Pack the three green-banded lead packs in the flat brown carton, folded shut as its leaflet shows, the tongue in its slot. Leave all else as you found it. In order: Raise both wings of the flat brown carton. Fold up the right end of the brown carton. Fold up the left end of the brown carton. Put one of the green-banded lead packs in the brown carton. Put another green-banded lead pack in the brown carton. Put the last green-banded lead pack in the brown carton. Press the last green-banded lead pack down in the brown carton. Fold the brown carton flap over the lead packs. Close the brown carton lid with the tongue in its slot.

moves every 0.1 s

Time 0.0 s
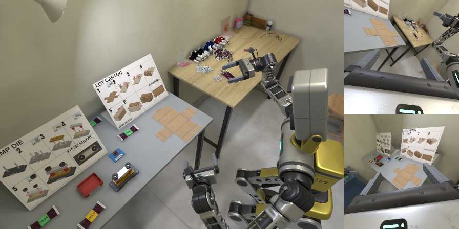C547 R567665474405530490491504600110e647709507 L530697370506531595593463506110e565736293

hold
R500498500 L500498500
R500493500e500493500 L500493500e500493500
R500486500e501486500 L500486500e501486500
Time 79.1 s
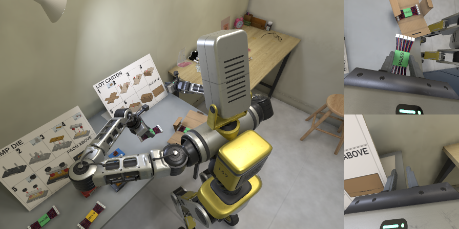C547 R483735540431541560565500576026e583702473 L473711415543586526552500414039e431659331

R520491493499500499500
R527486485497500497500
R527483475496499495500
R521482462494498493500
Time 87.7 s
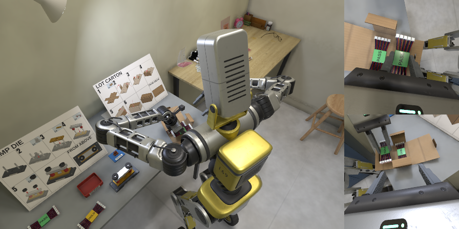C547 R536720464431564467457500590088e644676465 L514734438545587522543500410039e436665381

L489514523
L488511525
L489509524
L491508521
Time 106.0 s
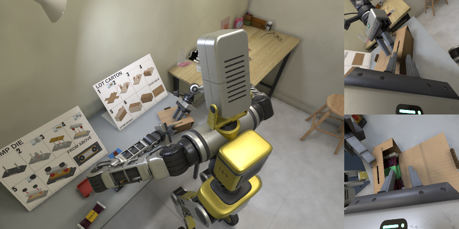C547 R502737460448572454459527587036e602696477 L503731439553540575528575440024e435690340

R478486521501502507500 L500505497511499506500
R467491532500502510500
R462496538499502512500 L499503500500500501500
R461498540500503512500
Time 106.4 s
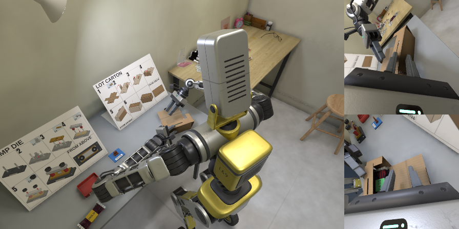C547 R490733471438564455458522588036e593697477 L503732439550534579525582449024e438696336

R465502539500503510500
R471507536500502507500
R480514529500501504500
R489518520
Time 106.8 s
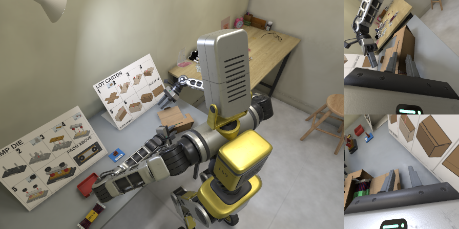C547 R478735485431557456458518589036e577698474 L503732439550534579524583449024e438696336

R496520509
R500518501
R502511495
R503502494
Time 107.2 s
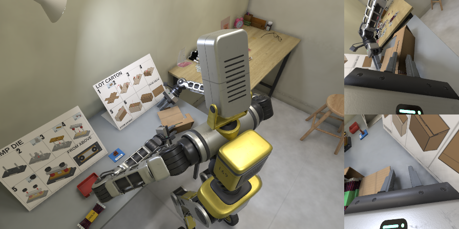C547 R476742488430556456458517589036e574699472 L503732439550534579524583449024e438696336

R503494495497500499500
R502489495494500497500 L500503499
R502486494494500497500
R503484493494500497500
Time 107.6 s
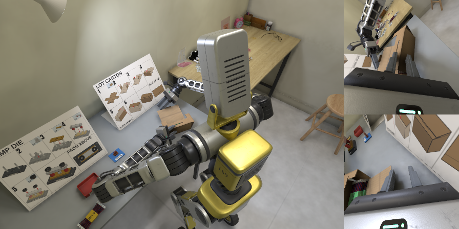C547 R477738486431556454459524588036e576698473 L503732439550534579524583449024e438696336

R504481490494499497500
R505479487493499496500
R507478484492499495500
R508479481491499494500
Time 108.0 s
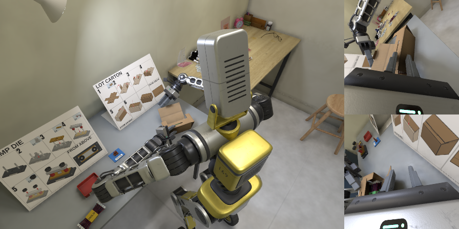C547 R480729481435555448461535585036e579696475 L503732439550534579524583449024e438696336

R510481477491498493500
R511483475490498493500
R512487473490498492500
R512492473490498492500
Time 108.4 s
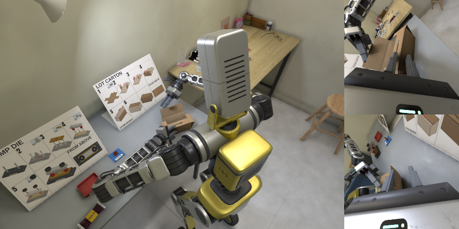C547 R485722470442554439464550578036e583695477 L503732439550534579524583449024e438696336

R512497473491498493500
R511500475492498494500
R510503477493498495500
R508506480494498496500
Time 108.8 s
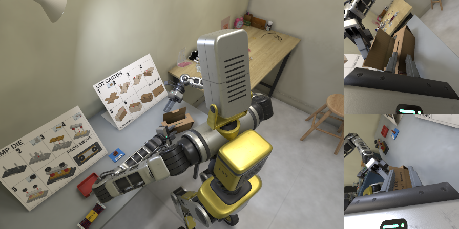C547 R490721459449551431467563571036e587696477 L503732439550534579524583449024e438696336

R507509484496499496500
R506510487497499497500 L500503499
R504510491 L501503497
R502509494 L501503496
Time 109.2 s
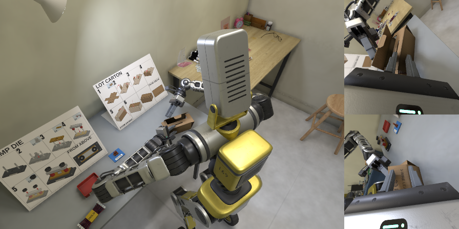C547 R492724454452549428469568567037e589698476 L503732439550534579524583449024e438696335

R502508496 L502503495
R502508497 L502503496
R501508498 L501503497
R500508499
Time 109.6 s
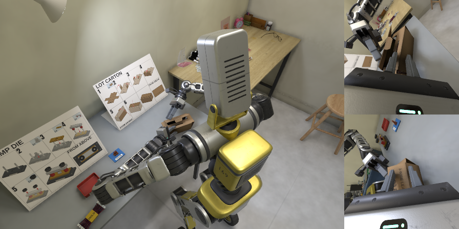C547 R493727452452549428469567567036e590700475 L503732437550534580524583449024e438696334

R499506500
R500504500
hold
hold
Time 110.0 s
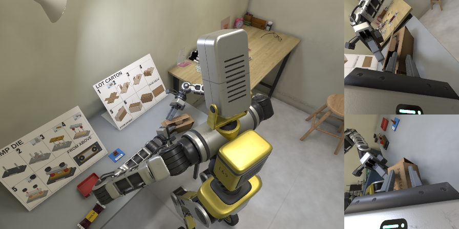C547 R493729452452549428469567567037e590700475 L503732437550534580524583449024e438696334

R499503500 Le501502499
R499504500 L500503500
R500504500
R500503500
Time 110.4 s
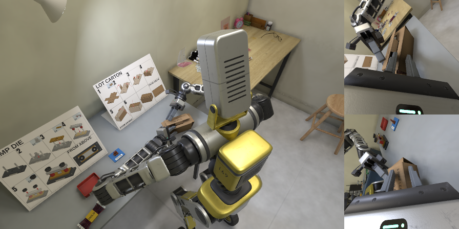C547 R493730452452549428469567567037e589701474 L503732437550534580524583449024e439697334

R500503500
R500503500 Le501502499
R500503500 L499502500
R500503500 L499502501
